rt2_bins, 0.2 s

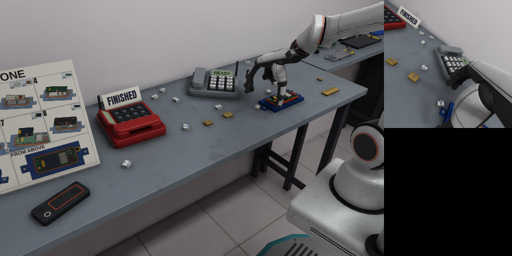R 472 -87 70, 1 7 -100, 100 -8 0, 112, tips 22 0 177, 33 134 179, 9 134 178, -14 57 94, -31 56 85. Base. Camera -55 822 616, 57 -59 -56, -71 -71 2

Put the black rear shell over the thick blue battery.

0 132 164 127 127 127 136 80 127 135 128 128 122 128 128 121 128 128 128 128 128 128 128 128 128 128
